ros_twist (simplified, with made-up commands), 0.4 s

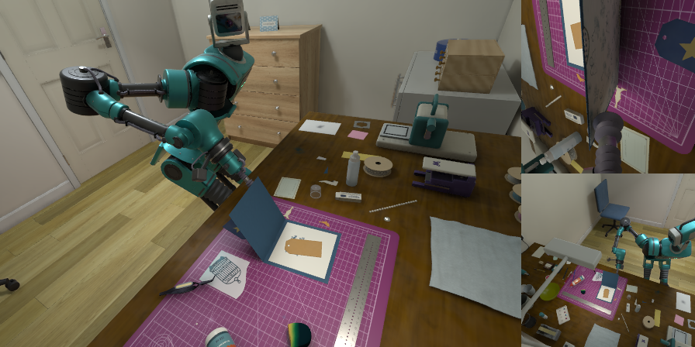R 242 -441 109, 64 -16 -75, -77 -6 -64, 40. Camera 389 -918 496, -20 79 -58, 98 19 -9

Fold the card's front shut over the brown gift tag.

twist: {linear: {x: 0.108, y: -0.027, z: 0.027}, angular: {x: -0.18, y: -0.71, z: 0.00}}
gripper: {position: 0.040}
